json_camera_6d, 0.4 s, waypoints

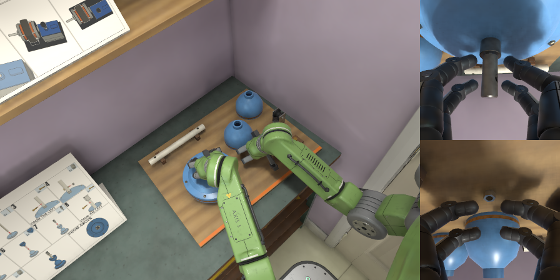R 150 35 1055, -14 14 98, -86 48 -20, 23, tips 18 -20 131, 18 20 130, -18 20 130, -18 -20 130. L -17 71 958, -19 -3 98, -88 44 -16, 32, tips 18 24 146, 18 -24 147, -18 -24 147, -18 24 146. Base. Camera 1786, -12 -56 -82
{"right": {"position": [0.150, 0.035, 1.055], "rotation": [0.494, 0.867, -0.055, -0.857, 0.476, -0.197], "gripper": 0.023, "thumb": [0.018, -0.020, 0.131], "index": [0.018, 0.020, 0.130], "middle": [-0.018, 0.020, 0.130], "ring": [-0.018, -0.020, 0.130]}, "left": {"position": [-0.017, 0.071, 0.958], "rotation": [0.430, 0.896, 0.111, -0.881, 0.443, -0.162], "gripper": 0.032, "thumb": [0.018, 0.024, 0.146], "index": [0.018, -0.024, 0.147], "middle": [-0.018, -0.024, 0.147], "ring": [-0.018, 0.024, 0.146]}, "base": [0.000, 0.000, 0.000]}

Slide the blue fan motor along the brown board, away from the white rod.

{"right": {"position": [0.150, 0.040, 1.069], "rotation": [0.471, 0.880, -0.063, -0.873, 0.454, -0.180], "gripper": 0.023, "thumb": [0.018, -0.020, 0.131], "index": [0.018, 0.019, 0.131], "middle": [-0.018, 0.019, 0.131], "ring": [-0.018, -0.019, 0.131]}, "left": {"position": [-0.018, 0.067, 0.941], "rotation": [0.618, 0.778, 0.114, -0.723, 0.619, -0.306], "gripper": 0.005, "thumb": [0.018, 0.015, 0.144], "index": [0.018, -0.011, 0.143], "middle": [-0.018, -0.011, 0.143], "ring": [-0.018, 0.011, 0.143]}, "base": [0.000, 0.000, 0.000]}
